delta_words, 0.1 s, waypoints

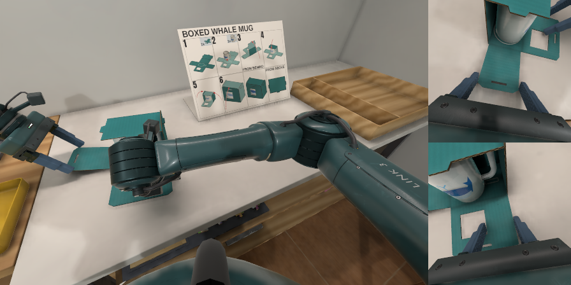R -140 365 278, -14 84 53, 97 0 26, 59. L -375 344 335, 52 84 14, 25 0 -97, 88. Base. Camera 380, 0 67 74, 100 0 0

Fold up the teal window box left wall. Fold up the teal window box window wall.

R down 3 tipaway 0 close 11 L right 8 up 21 tipright 2 close 11 B500500500
